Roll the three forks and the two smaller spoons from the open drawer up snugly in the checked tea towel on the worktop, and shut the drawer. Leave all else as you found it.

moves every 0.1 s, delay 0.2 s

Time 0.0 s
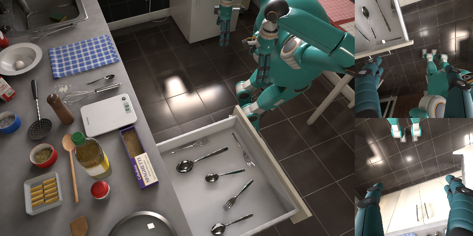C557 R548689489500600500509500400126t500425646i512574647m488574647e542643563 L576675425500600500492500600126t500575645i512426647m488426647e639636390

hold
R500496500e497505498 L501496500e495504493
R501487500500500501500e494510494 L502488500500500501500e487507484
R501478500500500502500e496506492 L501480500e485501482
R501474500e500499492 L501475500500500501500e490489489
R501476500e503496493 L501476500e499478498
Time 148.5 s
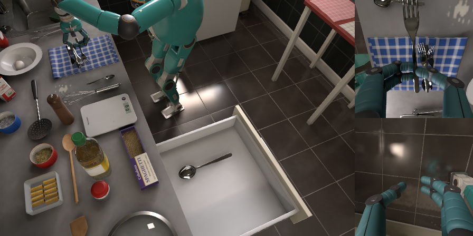C557 R455876672510597520552512416030t500476646i512522647m488522647e431746662 L375704484502600498407501464002t500512630i512492631m488494631e444659464

L495512500
hold
hold
hold
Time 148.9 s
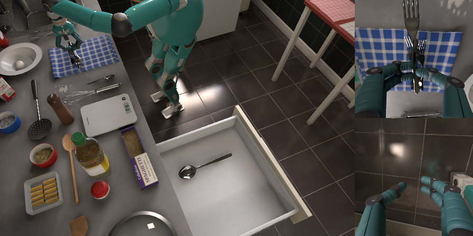C557 R455876672510597520552512416030t500476646i512522647m488522647e431746662 L371709484501600498407500463002t500512630i512492631m488494631e441661466

L495503509499501500500m500501499
L491507519499502500500
L489509526500503500500
L489509527500503500500
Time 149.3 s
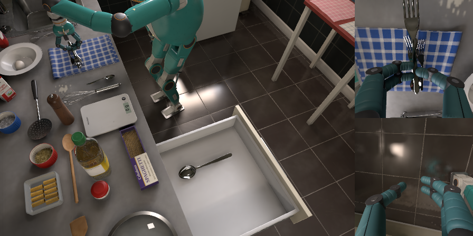C557 R455876672510597520552512416030t500476646i512522647m488522647e431746662 L369710488501600497406500465002t500512630i512492631m488493630e439662469

L489509526499503500500
L490510523499503500500
L493510516
L496510509500501500500
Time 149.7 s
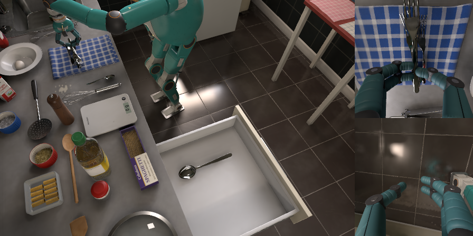C557 R455876672510597520552512416030t500476646i512522647m488522647e431746662 L365714498501600496405500468002t500512630i512492631m488493630e433664475

L499511504
L500512501
L500511501
L500510500
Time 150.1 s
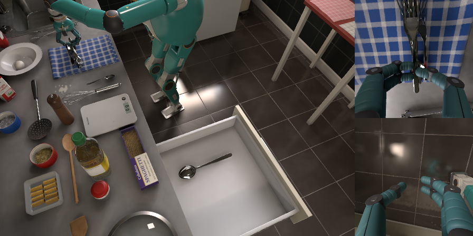C557 R455876672510597520552512416030t500476646i512522647m488522647e431746662 L364719502501600496405500470002t500512630i512492631m488493630e431666477

L500507500
hold
hold
hold
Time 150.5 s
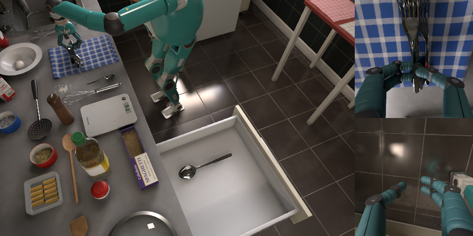C557 R455876672510597520552512416030t500476646i512522647m488522647e431746662 L363722502501600496405500470002t500512630i512492631m488493630e431668477

Lt500498499i500501499m500501500
Lt500501500i500501500m500501500
L500499500t500502500i500498500m500498500
Lt500503500i500497500m500497500
Lt500504500i500495500m500495500
Lt500506500i500492500m500491500
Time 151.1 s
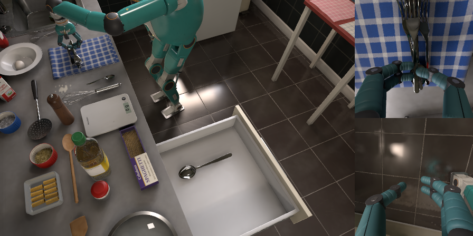C557 R455876672510597520552512416030t500476646i512522647m488522647e431746662 L363722502501600496405500470006t500514630i512490631m488492630e431668477

Lt500504500
hold
hold
hold
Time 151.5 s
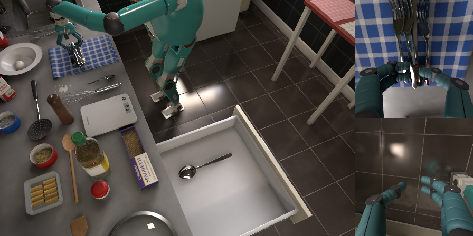C557 R455876672510597520552512416030t500476646i512522647m488522647e431746662 L363722502501600496405500470017t500518630i512484631m488484630e431668477

hold
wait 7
L501495500
L501487500
L507484499
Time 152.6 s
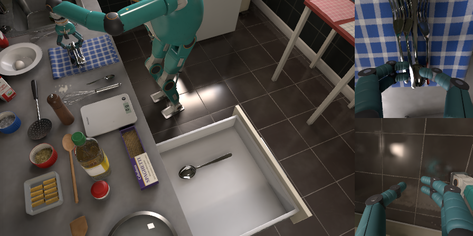C557 R455876672510597520552512416030t500476646i512522647m488522647e431746662 L364721502501600496405500470019t500519630i512483631m488483631e431668477

L516487498501500500500
L526492497502500500500
L534496496502500500500
L536501497502500500500
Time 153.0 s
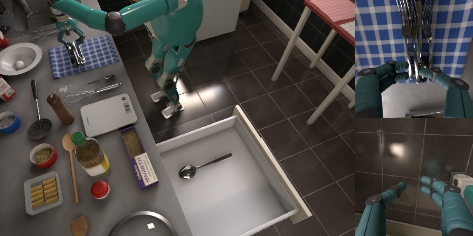C557 R455876672510597520552512416030t500476646i512522647m488522647e431746662 L372716501501600498405500470019t500519630i512483631m488483631e436665471

L533506498502500500500e525501478
L526512499502500500500
L519518501
L513521502
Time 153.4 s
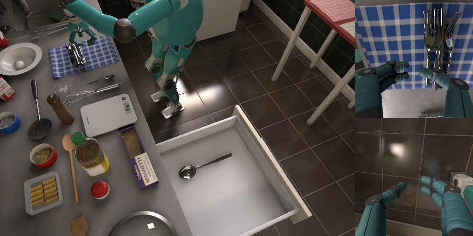C557 R455876672510597520552512416030t500476646i512522647m488522647e431746662 L385719501500600500405500470019t500519630i512483631m488483631e447666462

L509522502
L505516502
L502508501
hold
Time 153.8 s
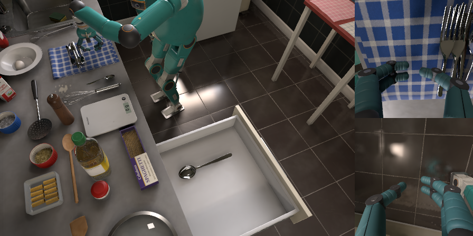C557 R455876672510597520552512416030t500476646i512522647m488522647e431746662 L389727502500600500405500470019t500519630i512483631m488483631e449671460

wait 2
L500502500
L500505500
L500506500
L500506500
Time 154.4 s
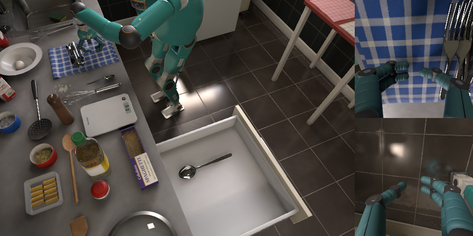C557 R455876672510597520552512416030t500476646i512522647m488522647e431746662 L389728502500600500405500470019t500519630i512483631m488483631e449671460

L500506500
L500506500
L500500500
hold
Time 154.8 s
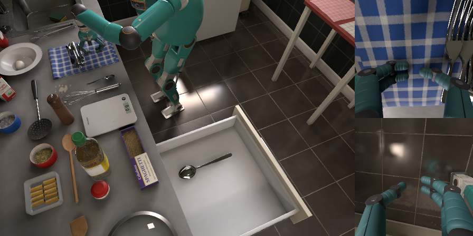C557 R455876672510597520552512416030t500476646i512522647m488522647e431746662 L389729502500600500405500470018t500518629i512483631m488483630e449672460

hold
Lt500499500
hold
hold
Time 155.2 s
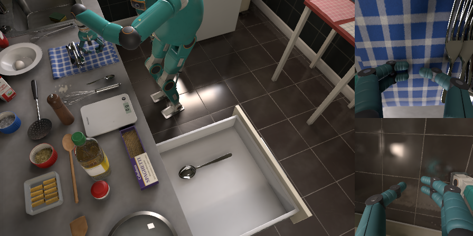C557 R455876672510597520552512416030t500476646i512522647m488522647e431746662 L389729502500600500405500470018t500518629i512483631m488483630e449672460

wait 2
L501502500
hold
Li500499500m500499501
L503502501
L508503503
L513502505t500501500
L515502505
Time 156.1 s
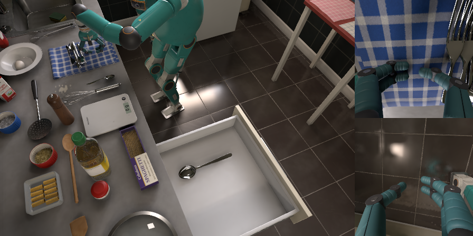C557 R455876672510597520552512416030t500476646i512522647m488522647e431746662 L390729502500600500405500470017t500518629i512483630m488484630e450672459

L514502505
L514502505
L514502505t500499501
L513502505m500498502
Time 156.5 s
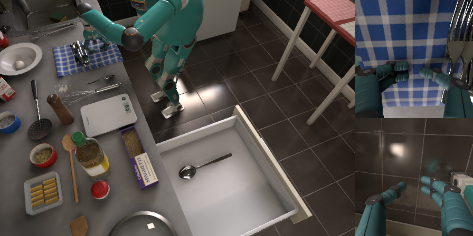C557 R455876672510597520552512416030t500476646i512522647m488522647e431746662 L397729505500600500405500470018t500519629i512483630m488484630e453672457

L510502504i500499501
hold
Lm500497501
Li500499501
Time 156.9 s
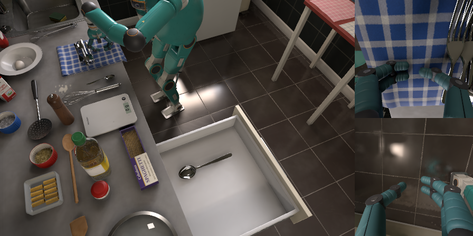C557 R455876672510597520552512416030t500476646i512522647m488522647e431746662 L399729506500600500405500470018t500518630i512483630m488484631e454672457

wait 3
Li500499501
L502503500500500500500
R499498501t500496500i500504500m500504500 L502501500m500498502
R493490507501501500500t500488500i500513500m500513500 L501491500
R485479516503502500500t500480500i500520500m500520500 L501478500
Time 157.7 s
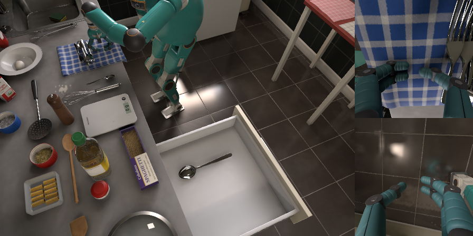C557 R455876672510597520552512416030t500476646i512523647m488523647e430746662 L400729506500600500405500470018t500518630i512483630m488483630e455672456

R475466527504503500500t500475500i500525500m500525500 L501469501m500500499
R468454535505504500500t500480500i500520500m500520500 L504467501t500496500i500505500m500506499
R461445542506504500500 L512468502t500495499i500506499
R457439546507505499500 L522468502i500506499m500506499
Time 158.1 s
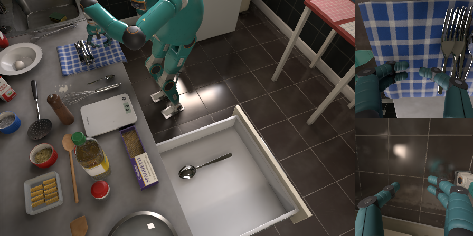C557 R447864680510596525549517415074t500453646i512544647m488544647e416734677 L400720506500600500405500470019t500518630i512482631m488482632e455666456

R456438547507506499500 L537469502t500497499i500506499m500506499
R455438547508506500500e460438521 L549470498t500497500i500505500m500506500
R456437548508505500500e465437514 L550476480i500505500m500505500
R457437546507505499500 L545483460t500497500i500505500m500505500
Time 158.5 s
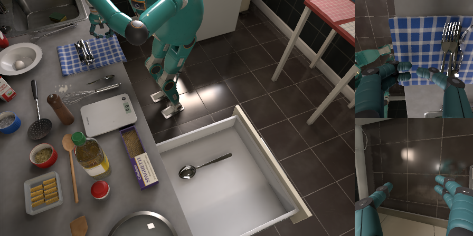C557 R426834703513593535542527413090t500446646i512552647m488552647e397708691 L416704506499600500405499470005t500512629i512490630m488490631e464658452

R456434541508506500500 L539489449501500499500t500496500i500504500m500504500
R457430533508507500500 L534495447t500496500i500503500m500503500
R460428518508511501500 L526498458t500496500
R463426504509516504500 L518500472t500498498i500503498m500503498
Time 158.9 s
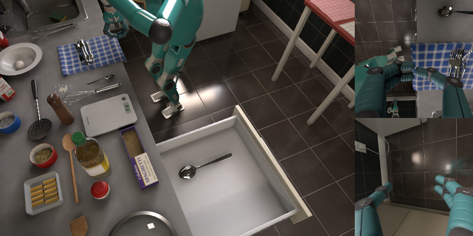C557 R409809719515589543535536414090t500446646i512553647m488553647e387679694 L432699490500600500405500470000t500509629i512495631m488494631e494653446

R469427487510523507500 L509500486t500493495i500507496m500507496
R472426473510528509500 L503500495t500488491i500511493m500511493
R476427460509530510500 L500500499t500489492
R479427452509529510500 Lt500494496i500505497m500505497
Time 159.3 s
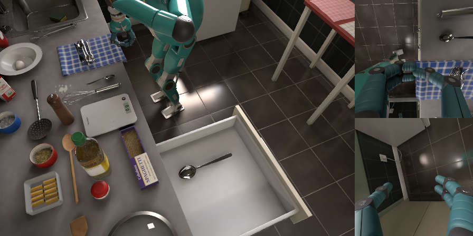C557 R394777718521584550507550413090t500446646i512553647m488553647e391650694 L438699480500600500405500470000t500505628i512498629m488498629e504651447

R481428449510529510500 Lt500499500i500501500m500501500
R481429448510529510500e522478501 Lt500503501i500498501m500498501
R480430448510528510500 Lt500503501i500498501m500498501
R480431447510529510500
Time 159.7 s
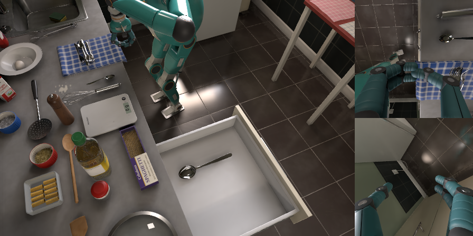C557 R384742695530581550458559431090t500446646i512553647m488553647e401634693 L438699479500600500405500470000t500505628i512498629m488498630e504651447

R480438447510530510500 Lt500500501
R479445444509530511500
R477453439505528512500 Lt500499500
R476460434499526514500 Li500501500m500501500
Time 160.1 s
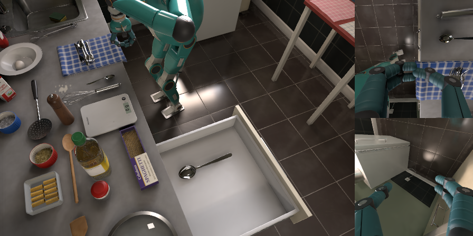C557 R377717674537580547428557460090t500446646i512553647m488553647e400635693 L438699480500600500405500470000t500507628i512497630m488497630e504651447

R475468427493525517500
R473475421490525519500
R473483417489525520500
R473490416489525521500e458522470
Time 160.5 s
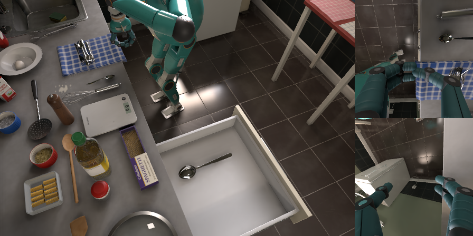C557 R366702644532590529407536490090t500446646i512553647m488553647e387643688 L438699480500600500405500470000t500506628i512497630m488497630e504651447

R475494423489523519500e463517467
R479495432490519517500e468512466 Le501497501
R484497449492515513500
R489498465494510509500
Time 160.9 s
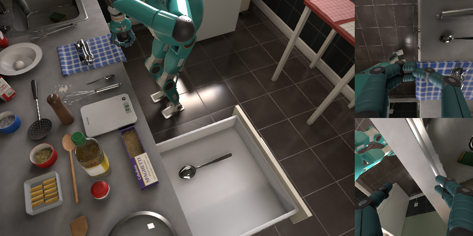C557 R355697610511599507402509520090t500446646i512553647m488553647e371651674 L438699479500600500405500470000t500506628i512497630m488497630e504651447

R494500482497505504500
hold
hold
hold
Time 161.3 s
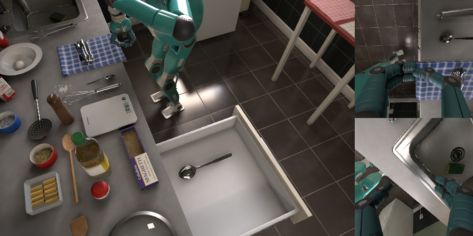C557 R351697597500600500405500531090t500446646i512553647m488553647e366653668 L438699479500600500405500470000t500506628i512497630m488497630e504651447

hold
B500499503
B499497512
B498494525
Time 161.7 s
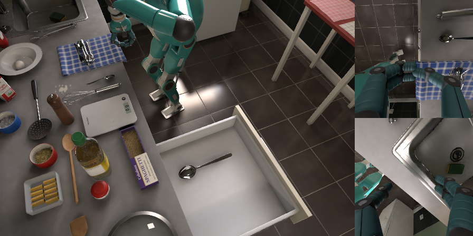C557 R351697597500600500405500531090t500446646i512553647m488553647e366653668 L438699479500600500405500470000t500506628i512497630m488497630e504651448

B497491537
B496488548
B496486557
B495484565
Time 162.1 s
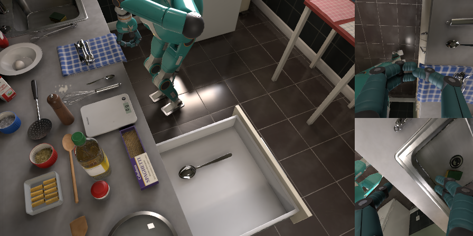C557 R349697585500600500402500519090t500446646i512553647m488553647e357653660 L451699480500600500409500458000t500506628i512497630m488497630e517651455

B495482570
B495481574
B495481576
B494481578
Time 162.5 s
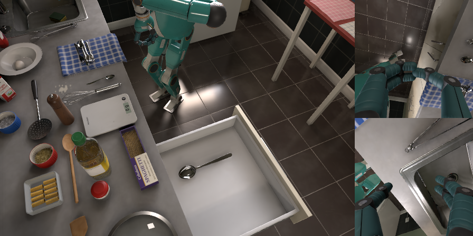C557 R349697568500600500400500500090t500446646i512553647m488553647e342653641 L468699484500600500419500442000t500506628i512497630m488497630e541651474

B495481575
B495482570
B495484564
B496486557
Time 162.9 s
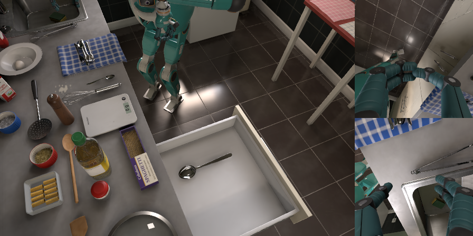C557 R354697546500600500403500475090t500446646i512553647m488553647e329653617 L491699494500600500436500423000t500506628i512497630m488497630e562651499

B497488549
B497491538
B498494526
B499497513
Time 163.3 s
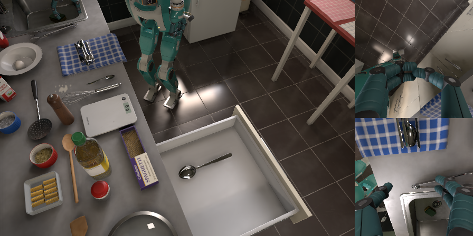C557 R358697535500600500407500463090t500446646i512553647m488553647e325653600 L501699501500600500446500416000t500506628i512497630m488497630e572651518

hold
hold
hold
hold
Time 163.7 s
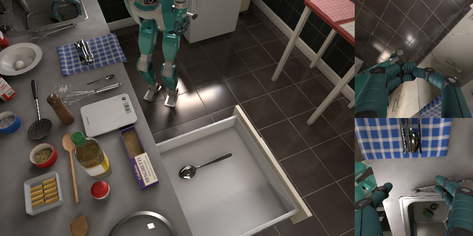C557 R360697533500600500408500461090t500446646i512553647m488553647e324653597 L503699502500600500448500415000t500506628i512497630m488497630e573651521

hold
hold
R506502488t500501500i500499500m500499500
R512503474500501500500
R518505462
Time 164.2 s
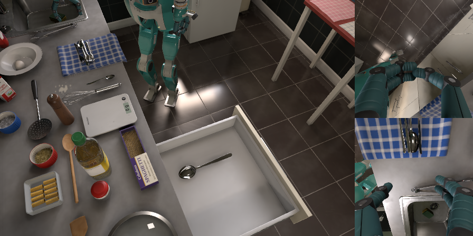C557 R361697530500600500408500461090t500446646i512552647m488552647e324653595 L502699502500600500448500415000t500506628i512497630m488497630e573651521

R521506455500501500500
R522510454
R521513456499502500500
R519517460
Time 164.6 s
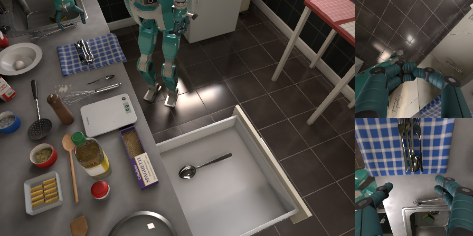C557 R370701511500600501407501463089t500446646i512552647m488552647e331659575 L503699502500600500448500414000t500506628i512497630m488497630e573651521

R516519465
R513518472
R510516479
R506510489
